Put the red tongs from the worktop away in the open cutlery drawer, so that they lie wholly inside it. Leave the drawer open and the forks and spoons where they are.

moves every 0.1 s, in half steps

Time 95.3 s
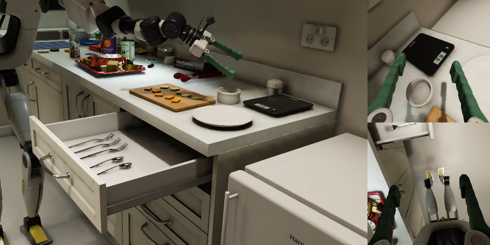C520 R362530602500600500419500441124e296449573 L550568589587550496473539412094e430540650

L503502536461466496500e480492475
L503502534465470495500e483494478
L501502534467472495500e485494482
L501502536469472495500e486494486
L499504536469474497497e488498486
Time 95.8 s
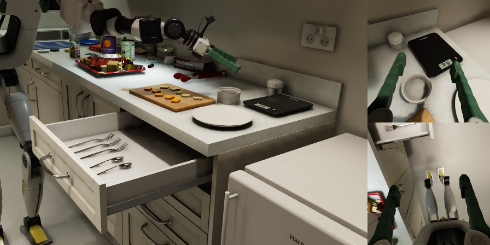C520 R362530602500600500419500441124e296449573 L551569600588547504501506400094e425540645

L499506536471474496500e486502488
L499504536471474494500e486504488
L498506539471476494500e484510486
L496504541471476496500e482508487
L496508543473474496500e482504489
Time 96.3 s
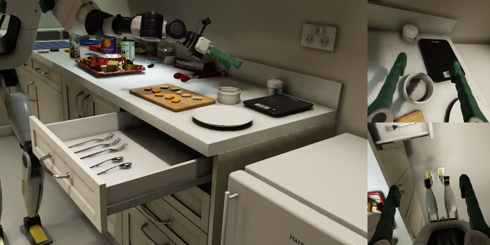C520 R362531602500600500419500441124e295449573 L550571610588546511524477406091e421543642

L494508543473474494500e480506485
L495508547473474494500e475506482
L493508550473474494500e473502480
L492508552473474494500e473500480
L489508558473474494500e473498480
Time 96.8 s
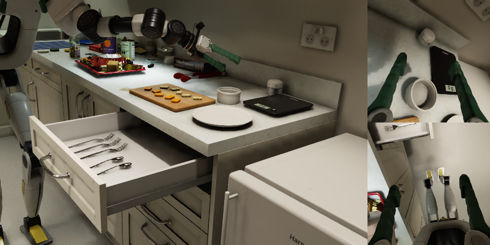C520 R362531602500600500419500441124e296449573 L549573624587546520543452423091e414544637

L486512567475472494500e470496478
L483512575475470494500e470492476
L477516588479470495500e471498480
L473516599483470496500e473498484
L467520602492476501500e476496485
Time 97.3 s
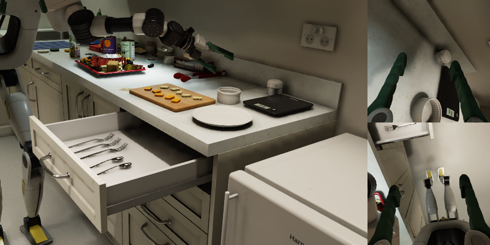C520 R362531602500600500419500441124e296449573 L543577646582547533557435450091e406544632

L463518603501484506500e480502491
L458518599512494514500
L456520598519502521500
L455518592526512526500
L455516588533520531500e497542519
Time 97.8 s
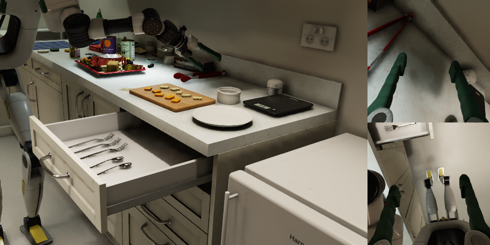C520 R362531602500600500419500441124e296449573 L532583673574554541567451444091e401548632

L455514578535526533500
L458512569533530533500
L464508556529530530500
L469508547526528526500
L477508534521524521500
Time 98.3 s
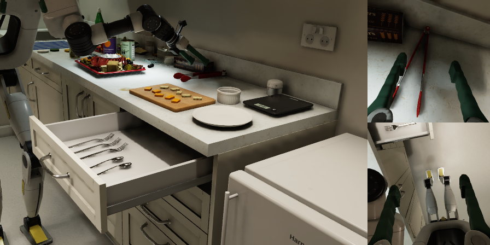C520 R362531602500600500419500441124e296449573 L521586691568562539556490418091e402557636

L483504523515518516500
L492502511507508509500
hold
L500500500
hold
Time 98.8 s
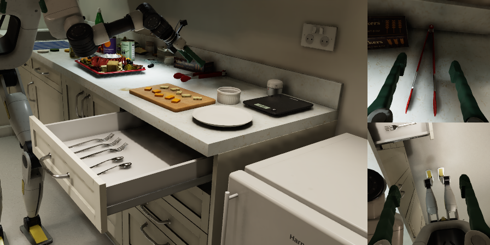C520 R362531602500600500419500441124e296449573 L519586694567565537549500413091e403557637

L502502502500500500496
L511516506
L522532511502500500493
L529546516
L531550516500500498496
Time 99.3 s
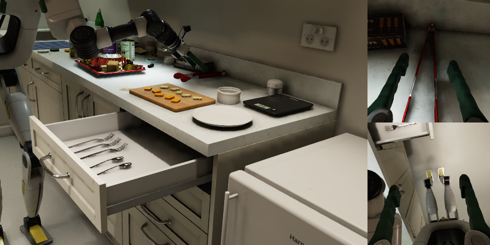C520 R362531602500600500419500441124e295449573 L524594697566564538549501413081e405560641

L526546514
L520538509500500500496
L511528506
L507518503
L502510502
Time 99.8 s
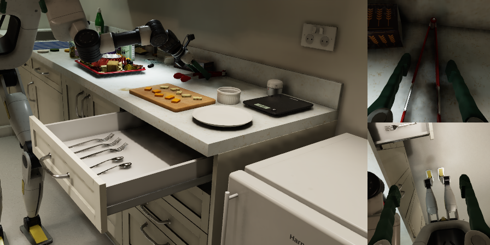C520 R362531602500600500419500441124e295449573 L528602699566564538550501413075e407564645

hold
hold
L500498498500500500460
L500498500500500500460
L500500500500500500460
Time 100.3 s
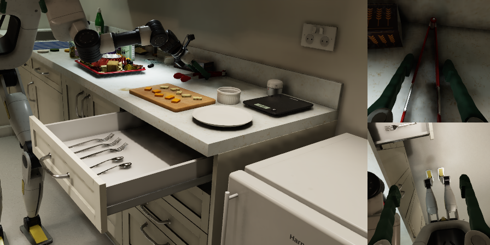C520 R362531602500600500419500441124e296449573 L528602699567564538550500413056e407564645

L500500500500500500460
L500500500500500500460
L500500500500500500490
L500500500500500500490
L500498500500500500494
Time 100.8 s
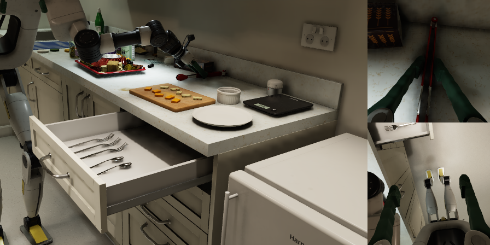C520 R362531602500600500419500441124e296449573 L528602699566564538550501413016e407564645

L500498500500500498491
L500498500500500498494
L500500500500500500494
L500500500500500500494
hold
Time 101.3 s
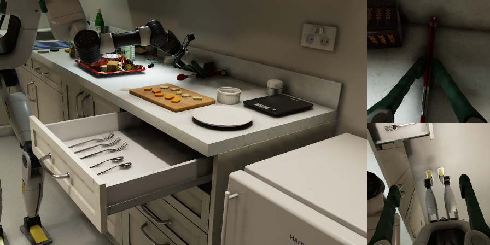C520 R362531602500600500419500441124e295449573 L528602699567564538550500413010e407564645

hold
hold
hold
L495482495
L494464489500500502500
L493452481
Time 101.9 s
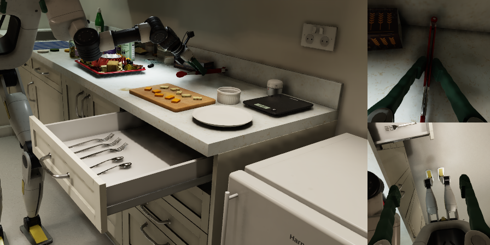C520 R362531602500600500419500441124e296449573 L527597697566564538549500413010e407562644

L494448477
L497450470
L499458468500500500500
L499470470
L499482478
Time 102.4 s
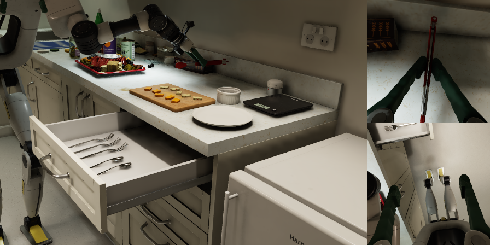C520 R362531602500600500419500441124e296449573 L527586690566564538549500413010e407555639

L500490488
hold
hold
hold
L505498493495508497500
L510496484491516493500
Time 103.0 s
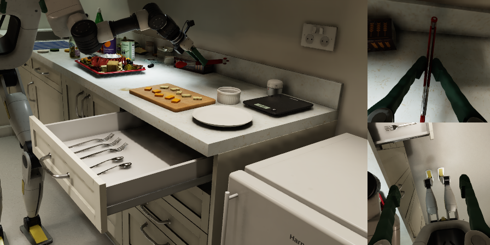C520 R362531602500600500419500441124e296449573 L527586688568564536547499412010e407554638

L513494478487522492500
L514492474484526490500
L514490470484528488500
L515488463484530486500
L514486459486532486500
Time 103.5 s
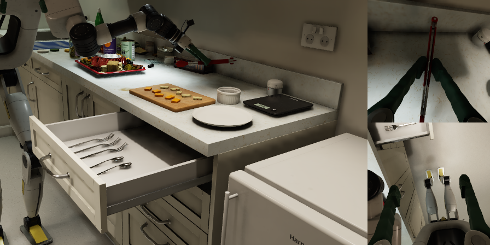C520 R362531602500600500419500441124e296449573 L531583680580560508523482404010e405557639

L512486458486534488500
L509484452488534488500
L506480448488534488500
L501480441490534489500
L497478438490534489500
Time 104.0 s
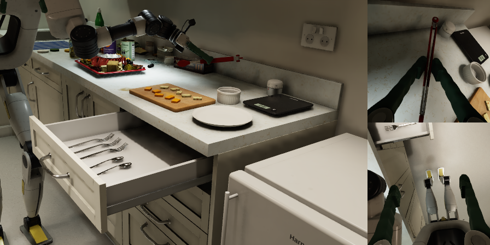C520 R362531602500600500419500441124e296449573 L533579666583550476490471405010e405559640

L492476430492536489500
L486476423495536491500
L479474412497536492500
L472474405499538496500
L465474402502536498500
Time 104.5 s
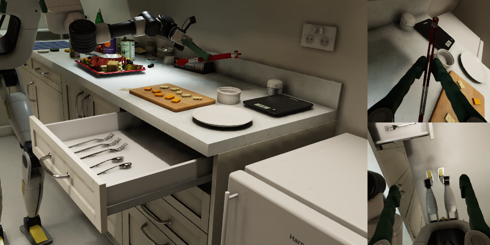C520 R362531602500600500419500441124e296449573 L528572644573543447456469415010e404554636

L461478403504534499500
L457478401506532499500
L453482402506530501500
L449484403508528501500
L447488405510526502500
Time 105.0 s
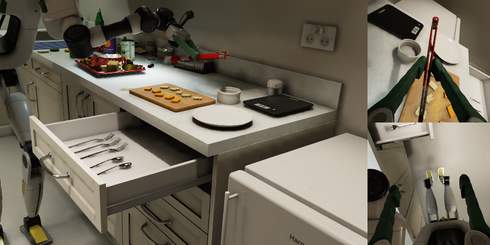C520 R362531602500600500419500441124e296449573 L516567617555547431434474430010e399560637

L445492405510524502500
L446496407510522502500
L444498407513520504500
L442504410515520504500
L442508410514518502500
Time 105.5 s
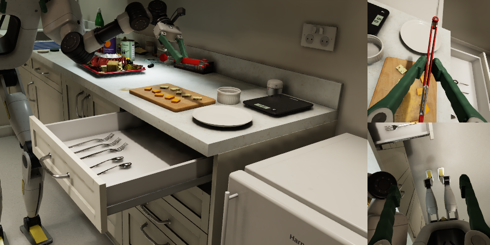C520 R362531602500600500419500441124e296449573 L500566591539558428421480442010e397566641

L442512412516516502500e493516507
L442520412518514501500
L444526413516512500500
L444532413516508500500
L447540417518506497500
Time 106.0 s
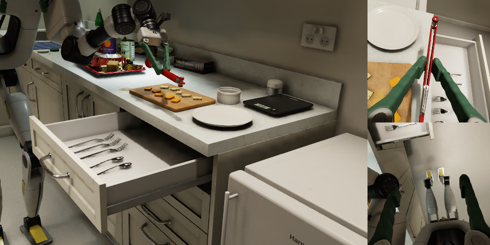C520 R362531602500600499419500441124e296449573 L484573566530570435415489448010e396569642

L452550422519504495500
L456558426517502493500
L466570432517498489500
L473578439514494486500
L480586450510492484500
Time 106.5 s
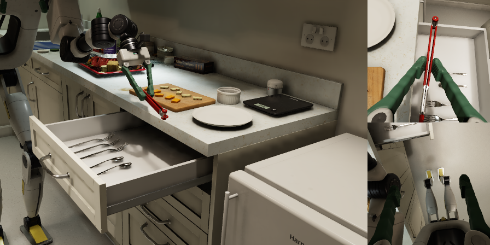C520 R362531602500600499419500441124e296449573 L474591547537577448415505447010e393567640

L490590459506490483500e477508495
L499590470502490484500e482512501
L507588479500490484500e484510502
L510582488496490484500
L515574494494492487500
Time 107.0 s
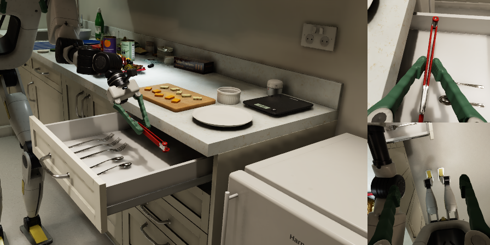C520 R362531602500600499419500441124e295449573 L473615539553572455422519440010e389569639

L516566498494494489500
L516558500495494491500
L517552504495494493500
L517544504495496493500
L515538504495498495500
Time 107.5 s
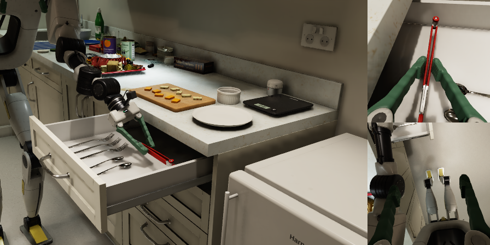C520 R362531602500600500419500441124e295449573 L478631539561565454428522435010e390568639

L513534504
L511528504498498498500
L507522503
L502516502e510478488
L502510502e508480489
